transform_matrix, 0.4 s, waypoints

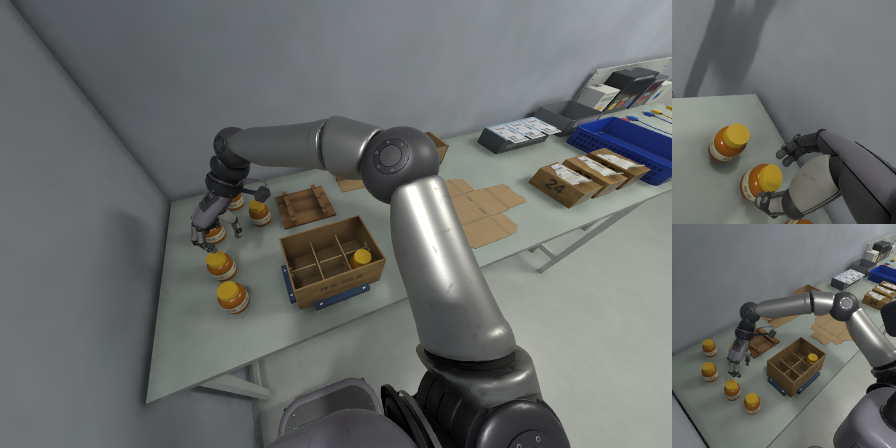R 473 115 962, -5 -2 -100, -34 94 -1, 42, tips 13 11 105, 20 66 105, 5 67 105, -8 34 55. Base. Camera 125 -25 1355, 62 -20 -76, -31 -95 0
matrix: -0.941 -0.336 -0.046 0.473 -0.335 0.942 -0.025 0.115 0.052 -0.008 -0.999 0.962; gripper: 0.042; thumb: 0.013 0.011 0.105; index: 0.020 0.066 0.105; middle: 0.005 0.067 0.105; ring: -0.008 0.034 0.055
base: 0.000 0.000 0.000

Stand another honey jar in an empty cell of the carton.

matrix: -0.983 -0.183 0.001 0.489 -0.183 0.983 0.004 0.161 -0.002 0.003 -1.000 0.923; gripper: 0.043; thumb: 0.013 0.012 0.105
